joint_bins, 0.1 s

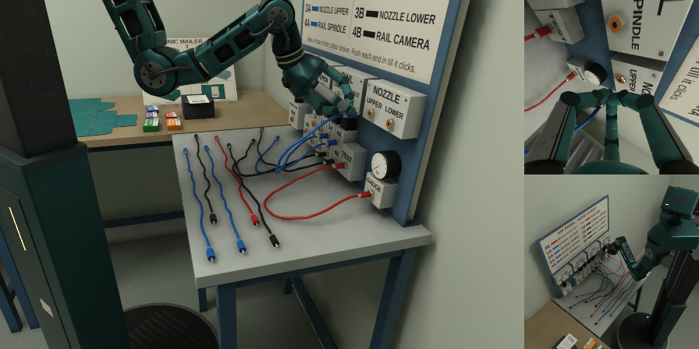R joints 61 13 111 14 -103 25, 341 -434 235, 36 -76 -55, -15 -62 77, 0, tips 0 -11 150, 0 0 145, -10 6 151. Torso joints 840. Base. Camera -360 -697 444, 73 50 -46, 57 -82 2

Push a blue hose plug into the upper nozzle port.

128 129 126 128 129 128 45 128 126 131 131 130 132 125 130 132 128 128 128 128
